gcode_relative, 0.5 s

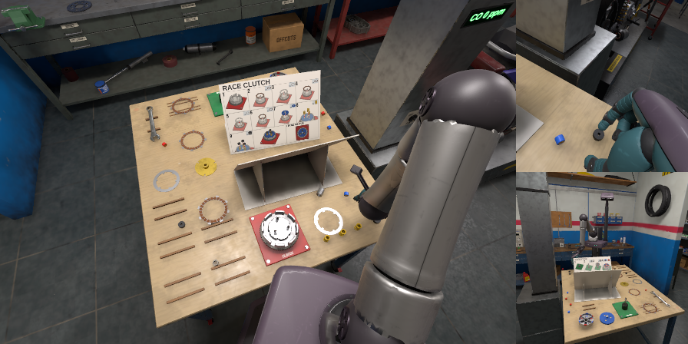R 502 -28 135, 23 24 -94, 73 -68 0, 22, tips 15 21 124, 15 72 126, 7 44 74, -10 40 66, -22 39 60. Base. Camera 8 178 913, 50 18 -85, 34 -94 0

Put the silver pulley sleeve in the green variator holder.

G91 G1 X-1.0 Y44.1 Z-22.8 A4.8 B-4.8 C-18.5 S21.5
